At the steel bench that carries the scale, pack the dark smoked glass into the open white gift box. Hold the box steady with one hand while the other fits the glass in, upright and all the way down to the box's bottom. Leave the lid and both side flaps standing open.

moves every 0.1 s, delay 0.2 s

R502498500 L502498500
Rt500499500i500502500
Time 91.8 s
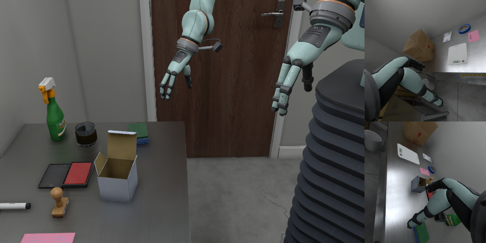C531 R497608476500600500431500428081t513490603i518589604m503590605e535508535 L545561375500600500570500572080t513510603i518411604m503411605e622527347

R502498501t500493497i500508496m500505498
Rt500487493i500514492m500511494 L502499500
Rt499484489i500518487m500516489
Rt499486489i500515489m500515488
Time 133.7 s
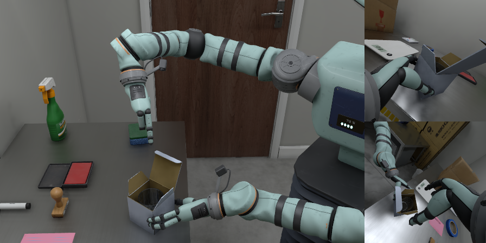C531 R478609425507600501515500401054t512495604i518585605m505538553e509582506 L490657411432537563568500573080t505485607i517387588m503389591e601629369

L513491490t505505497i500501501
L518486484t506508497i500501501e514505478
L522482481t503516498e519509476
L523478480t502523497e520506476
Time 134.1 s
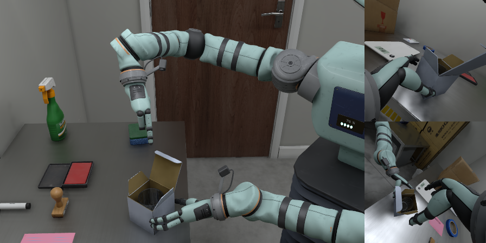C531 R478609425507600501515500401054t512495604i518585605m505538553e509582506 L493655407432537563568500574080t509490605i517389589m503389591e605630362

L522474482t501526493e516498475
L517476486t500526488
L511480490t500519488
L506487495t501511491e504499495
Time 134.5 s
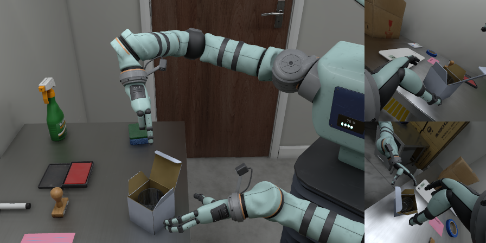C531 R478609425507600501515500401054t512495604i518585605m505538553e509582506 L503645399432537563568500574080t512515601i517389589m503389591e613630351

Le501502500
Lt501502497
hold
hold
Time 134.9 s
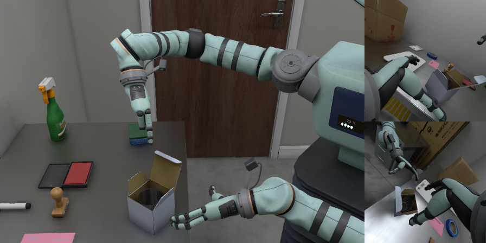C531 R478609425507600501515500401054t512495604i518585605m505538553e509582506 L504641397432537563568500573080t513530590i517389589m503389591e614630349

hold
hold
hold
hold
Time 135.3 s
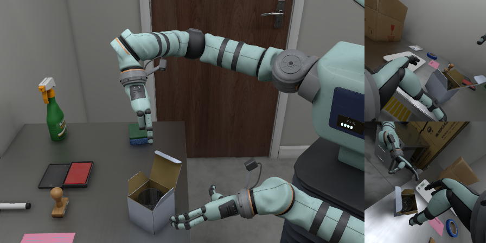C531 R478609425507600501515500401054t512495604i518585605m505538553e509582506 L504641397432537563568500573080t513531589i517389589m503389591e614630349

hold
hold
hold
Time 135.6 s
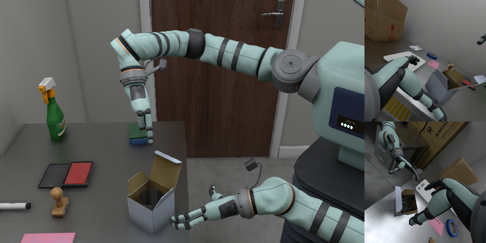C531 R478609425507600501515500401054t512495604i518585605m505538553e509582506 L504641397432537563568500573080t513531589i517389589m503389591e614630349

hold
hold
hold
hold
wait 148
done
